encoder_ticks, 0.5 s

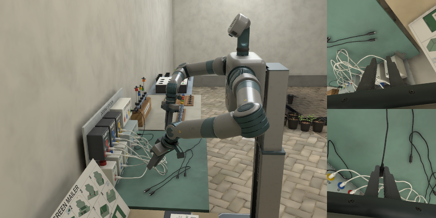R joints 74 46 -95 129 65 -77 42, 478 -168 152, 12 11 -99, -69 72 0, 11. L joints 33 89 -56 126 71 -36 7, 495 403 195, 47 -34 -81, 58 82 0, 25. Torso joints 826. Base. Camera 288 1671 887, 11 -94 -31, -99 -11 -3
2895,2575,964,3514,2783,1174,2520,11,2419,3057,1409,3484,2852,1633,2124,25,826,0,0,2048

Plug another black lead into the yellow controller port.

2976,2552,1047,3358,2885,1115,2648,5,2419,3057,1409,3484,2852,1634,2124,25,826,0,0,2048
